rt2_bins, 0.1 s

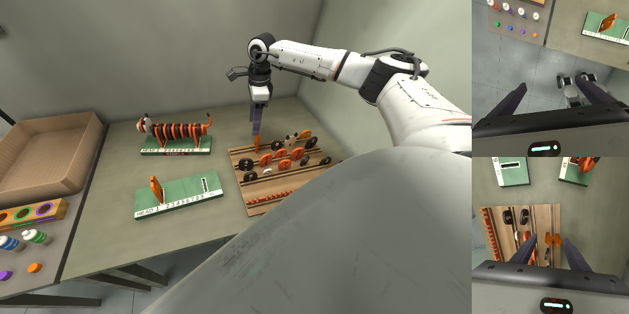R 504 -425 160, 0 1 -100, 83 -56 -1, 69. L 360 280 344, 0 0 -100, 0 -100 0, 128. Base. Head -38 49. Camera 131 -48 587, 51 -40 -76, -61 -79 0

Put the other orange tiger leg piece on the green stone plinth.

0 128 124 125 128 128 128 118 128 128 128 128 128 128 0 128 128 128 128 128
